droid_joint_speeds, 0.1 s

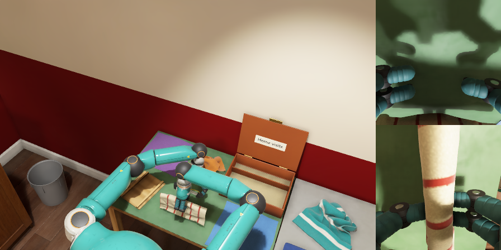R joints 132 49 -82 108 103 -85 -95, 453 -18 73, 0 1 -100, -100 -3 0, 12, tips 0 -16 129, 12 14 130, -12 13 130. L joints 123 28 -77 53 -72 101 -36, 555 -9 25, -34 -1 -94, 0 -100 1, 47, tips 0 32 129, 12 -32 131, -12 -32 131. Torso joints 299. Base. Camera -341 -406 1336, 68 32 -66, 43 -90 0

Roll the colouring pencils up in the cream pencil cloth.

[0.00, 0.00, 0.00, 0.00, 0.00, 0.00, 0.00, 1.00, 0.000, 0.000, 0.000, 0.000, 0.000, 0.000, 0.000, 0.000, 0.000, 0.00, 0.00, 0.00, 0.00, 0.00, 0.00, 0.00, 0.62, 0.000, 0.000, 0.000, 0.000, 0.000, 0.000, 0.000, 0.000, 0.000, 0.000, 0.000, 0.000, 0.00]
